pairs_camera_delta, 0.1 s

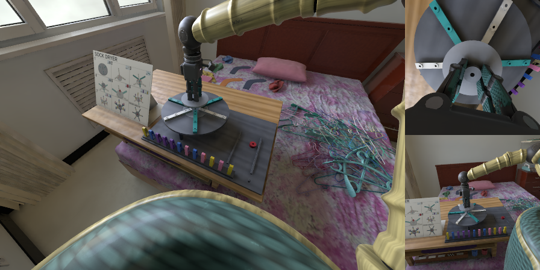R -36 -184 619, 0 65 76, -29 73 -62, 32. Camera 523, 0 -65 -76

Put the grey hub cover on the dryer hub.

position x=+0 y=+2 z=+2 rotation rx=+0.0 ry=+0.2 rz=-0.2 grip=-32
